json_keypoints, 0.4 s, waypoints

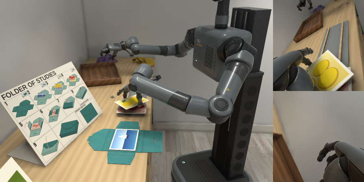R 591 -535 151, 61 -36 -71, 79 27 55, 35, tips 17 11 112, 27 81 113, 6 44 75, -13 40 67. L 520 30 54, 1 -4 -100, -33 94 -4, 96, tips 17 -3 115, 33 -140 100, 6 -120 123, -22 -141 100. Base. Camera 752 1064 585, -21 -89 -40, -97 24 -3
{"right": {"points": [517.6, -491.8, 236.3, 568.9, -542.3, 136.4, 612.5, -527.4, 166.4], "thumb": [17.2, 11.1, 112.3], "index": [27.0, 81.5, 113.5], "middle": [5.6, 43.8, 75.2], "ring": [-13.1, 40.2, 67.0]}, "left": {"points": [519.3, 34.6, 173.8, 501.0, 85.0, 51.8, 539.6, -24.4, 56.0], "thumb": [17.1, -2.8, 115.3], "index": [33.0, -140.0, 99.6], "middle": [5.6, -120.0, 123.3], "ring": [-21.5, -141.3, 100.5]}, "base": [0.0, 0.0, 0.000]}

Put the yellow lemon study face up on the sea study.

{"right": {"points": [518.1, -491.4, 236.7, 569.2, -542.1, 136.8, 612.9, -527.1, 166.8], "thumb": [17.2, 11.0, 112.2], "index": [26.9, 81.5, 113.3], "middle": [5.6, 43.7, 74.9], "ring": [-13.1, 40.2, 67.5]}, "left": {"points": [547.9, 124.7, 169.7, 515.6, 167.5, 48.0, 584.9, 76.0, 51.6], "thumb": [17.3, -5.7, 115.7], "index": [32.7, -140.0, 99.6], "middle": [5.6, -114.5, 125.3], "ring": [-21.1, -141.4, 100.5]}, "base": [0.2, 0.0, 0.000]}
